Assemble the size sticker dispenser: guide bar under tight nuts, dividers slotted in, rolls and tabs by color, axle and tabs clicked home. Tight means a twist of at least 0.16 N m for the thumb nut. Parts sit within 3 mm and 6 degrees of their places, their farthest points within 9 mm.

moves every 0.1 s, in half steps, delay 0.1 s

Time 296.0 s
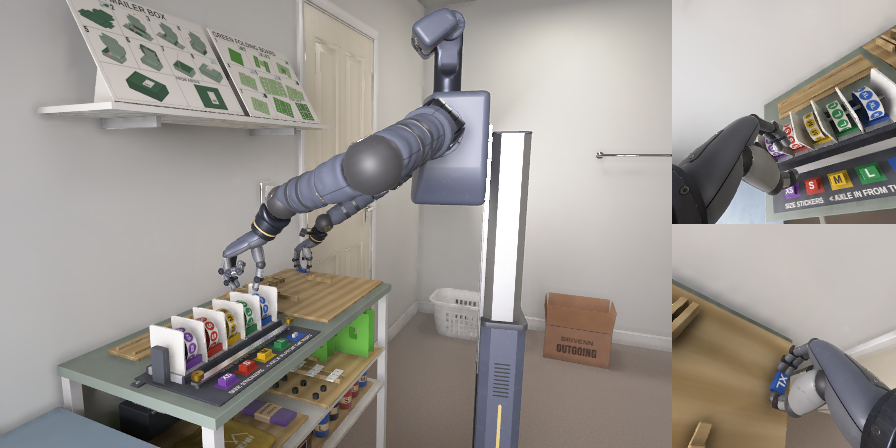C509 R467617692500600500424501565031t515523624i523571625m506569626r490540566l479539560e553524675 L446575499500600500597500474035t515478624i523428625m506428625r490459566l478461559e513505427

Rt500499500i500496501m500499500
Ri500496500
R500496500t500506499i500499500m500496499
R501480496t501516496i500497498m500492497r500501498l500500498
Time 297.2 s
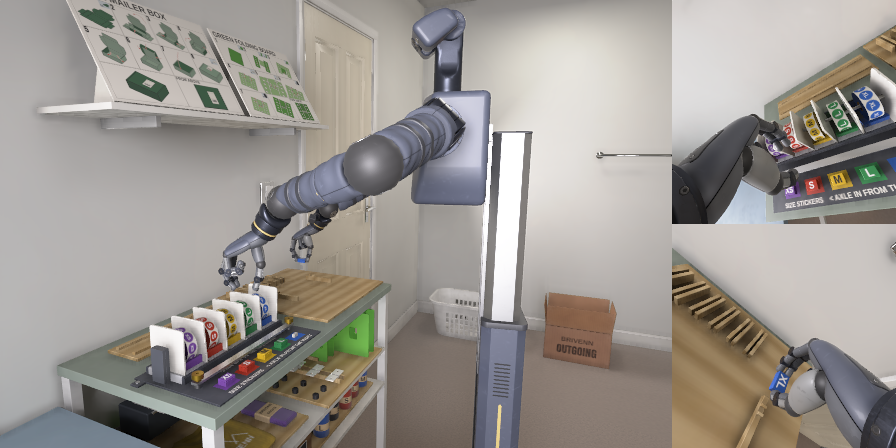C509 R468599662500600501407500536026t516526624i524567625m506566625r491540560l479540554e559516680 L446575499500600500597500474035t515478624i523428625m506428625r490459566l478461559e513505427

R503486383500462500500
R503488383500462500500e472504489
R503490385498462499500r499501499l500501499e467502487
R503490385498462499500e461506483
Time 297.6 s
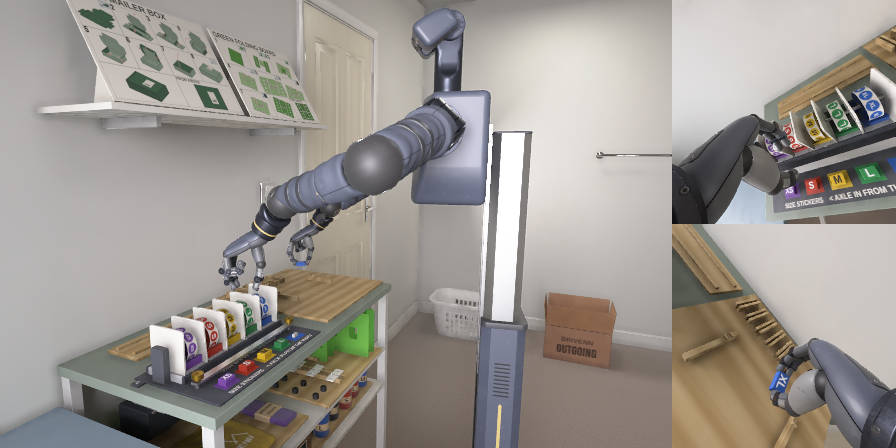C509 R469596637500600501400500509026t516526624i524567625m506566625r491541557l479540553e555518679 L447575499500600500597500474035t515478624i523428625m506428625r490459566l478461559e513505427

R503492383500462500500
R503494385500462500500r500501499l500501499
R505494386500462500500
R505496386498462499500e447508463
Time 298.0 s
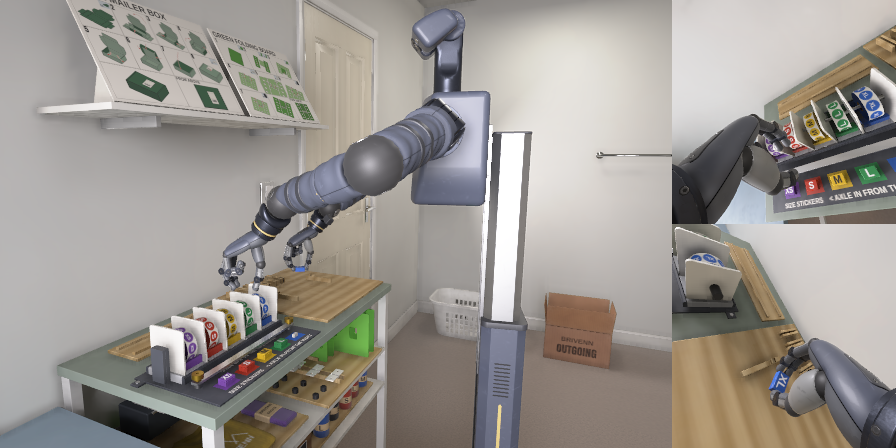C509 R469595612500600501402500480026t516526624i524567625m506566625r490542556l478541552e547520674 L447575499500600500597500474035t515478624i523428625m506428625r490459566l478461559e513505427

R503496385498462499500e442504459
R503498385500462500500e440506452
R503498383500462500500
R503498385500462500500
